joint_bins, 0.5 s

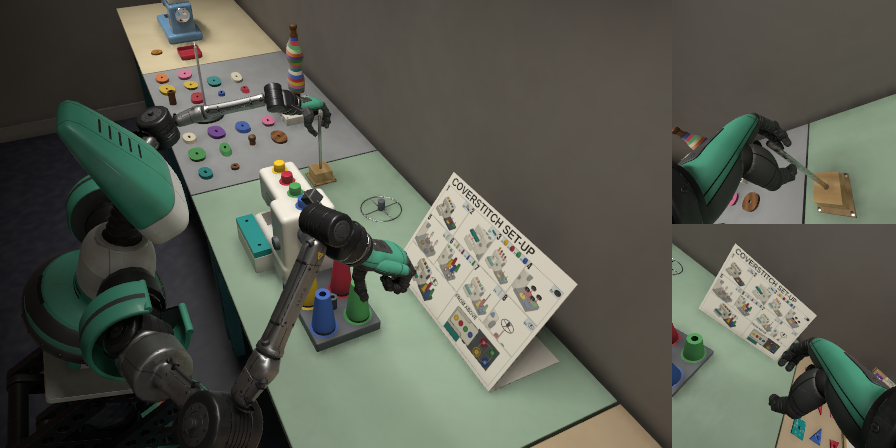R joints 144 73 -76 96 90 -99 23, 519 -379 323, 1 0 -100, 100 0 1, 45, tips 15 17 124, 24 77 126, 6 77 125, -10 41 66, -21 40 59. L joints 130 59 -96 81 58 -63 50, 738 413 187, 28 13 -95, -88 -37 -30, 28, tips 15 -26 124, 24 -68 125, 6 -68 125, -10 -40 66, -22 -39 60. Torso joints 87. Base. Camera 181 -949 1008, 32 71 -63, 91 -41 0

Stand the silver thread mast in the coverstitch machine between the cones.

128 128 128 128 128 128 128 119 128 128 128 128 128 128 128 128 128 128 128 128 128 128 128 124 130 128 131 125 131 132 69 127 130 129 128 128 129 128 128 129 128 128 129 128 128 128 128 128 128 128
